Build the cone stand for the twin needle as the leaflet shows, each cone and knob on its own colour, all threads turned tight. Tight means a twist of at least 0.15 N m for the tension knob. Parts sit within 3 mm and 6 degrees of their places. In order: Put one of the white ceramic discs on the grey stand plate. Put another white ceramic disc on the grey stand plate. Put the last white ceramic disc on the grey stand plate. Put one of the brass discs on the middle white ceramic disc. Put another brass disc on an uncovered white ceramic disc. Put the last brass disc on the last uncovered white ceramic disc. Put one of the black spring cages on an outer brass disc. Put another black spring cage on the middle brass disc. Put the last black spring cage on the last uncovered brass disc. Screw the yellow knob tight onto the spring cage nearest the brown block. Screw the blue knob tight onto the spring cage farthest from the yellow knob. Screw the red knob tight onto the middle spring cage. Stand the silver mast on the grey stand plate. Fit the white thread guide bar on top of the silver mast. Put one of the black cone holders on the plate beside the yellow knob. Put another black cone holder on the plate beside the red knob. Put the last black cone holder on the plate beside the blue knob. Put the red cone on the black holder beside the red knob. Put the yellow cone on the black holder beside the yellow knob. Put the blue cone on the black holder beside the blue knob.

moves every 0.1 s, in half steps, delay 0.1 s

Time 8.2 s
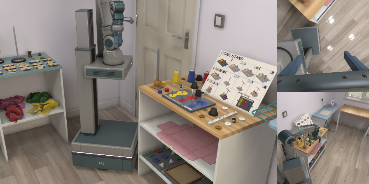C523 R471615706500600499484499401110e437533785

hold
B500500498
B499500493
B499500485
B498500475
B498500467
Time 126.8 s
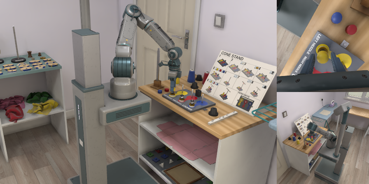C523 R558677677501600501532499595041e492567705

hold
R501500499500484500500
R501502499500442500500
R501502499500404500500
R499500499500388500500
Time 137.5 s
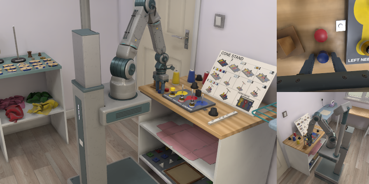C523 R540690696500600500553500415044e511549679

R500500500500500500460
R500500500500500500460
R500500500500500500490
R500500500500500500490
R500500500500500500490
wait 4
R501474499
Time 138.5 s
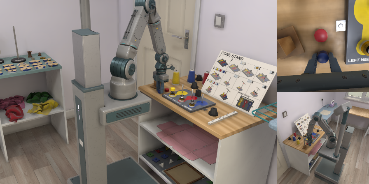C523 R540690696500600500553500415029e511549679

R503446497500498500500
R507416487500494500500e443454449
R516408476500486500500
R535420453500470500500
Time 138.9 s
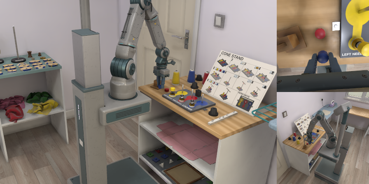C523 R541678695500600500556500417029e505544673

R552442430500456500500
R566468412500448500500
R569486407500444500500
R570496405500444500500
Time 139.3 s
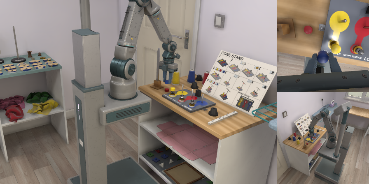C523 R551667681500600501578500437029e503538659

R571498407500442500500
R570498405499442499500
R569498407499440499500
R569498407500442500500
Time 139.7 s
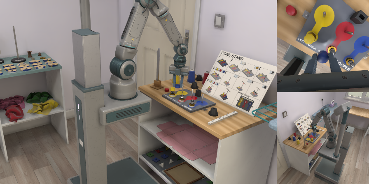C523 R565667661500600500596500472029e511538651

R570500408500442500500
R564508414500448500500
R553518428499454499500
R535530453499470499500
